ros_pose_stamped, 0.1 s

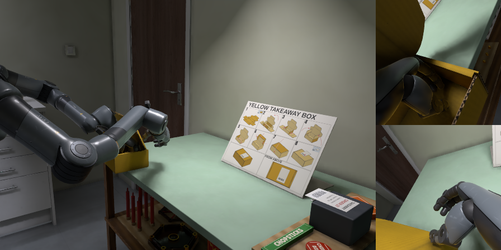R 634 -72 923, -15 83 -53, 97 3 -23, 37, tips 12 19 122, 26 73 124, 6 72 124, -15 72 121. L 547 -36 819, -3 1 -100, -82 56 2, 24, tips 17 -26 124, 25 -65 124, 6 -68 124, -15 -69 121. Base. Camera 55 -1101 1261, 58 78 -23, 80 -60 2
right_pose: {position: {x: 0.6336, y: -0.0720, z: 0.9225}, orientation: {x: -0.646, y: -0.591, z: -0.255, w: 0.410}}
right_gripper: {position: 0.0372}
right_thumb: {thumb_x: 0.0119, thumb_y: 0.0190, thumb_z: 0.1224}
right_index: {index_x: 0.0259, index_y: 0.0728, index_z: 0.1243}
right_middle: {middle_x: 0.0056, middle_y: 0.0725, middle_z: 0.1242}
right_ring: {ring_x: -0.0148, ring_y: 0.0719, ring_z: 0.1211}
left_pose: {position: {x: 0.5470, y: -0.0364, z: 0.8189}, orientation: {x: 0.466, y: -0.884, z: -0.008, w: 0.010}}
left_gripper: {position: 0.0241}
left_thumb: {thumb_x: 0.0170, thumb_y: -0.0261, thumb_z: 0.1239}
left_index: {index_x: 0.0252, index_y: -0.0650, index_z: 0.1242}
left_middle: {middle_x: 0.0056, middle_y: -0.0683, middle_z: 0.1243}
left_ring: {ring_x: -0.0145, ring_y: -0.0690, ring_z: 0.1215}
base: {forward: 0.0000, left: 0.0000, turn_left: 0.000}

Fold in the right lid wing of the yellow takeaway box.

right_pose: {position: {x: 0.6364, y: -0.0589, z: 0.9144}, orientation: {x: -0.657, y: -0.580, z: -0.262, w: 0.405}}
right_gripper: {position: 0.0310}
right_thumb: {thumb_x: 0.0169, thumb_y: 0.0220, thumb_z: 0.1234}
right_index: {index_x: 0.0259, index_y: 0.0688, index_z: 0.1243}
right_middle: {middle_x: 0.0056, middle_y: 0.0685, middle_z: 0.1242}
right_ring: {ring_x: -0.0148, ring_y: 0.0670, ring_z: 0.1211}
left_pose: {position: {x: 0.5439, y: -0.0380, z: 0.8016}, orientation: {x: 0.461, y: -0.887, z: -0.019, w: 0.017}}
left_gripper: {position: 0.0364}
left_thumb: {thumb_x: 0.0180, thumb_y: -0.0281, thumb_z: 0.1237}
left_index: {index_x: 0.0271, index_y: -0.0830, index_z: 0.1262}
left_middle: {middle_x: 0.0056, middle_y: -0.0792, middle_z: 0.1282}
left_ring: {ring_x: -0.0146, ring_y: -0.0689, ring_z: 0.1215}
base: {forward: -0.0001, left: 0.0000, turn_left: 0.004}
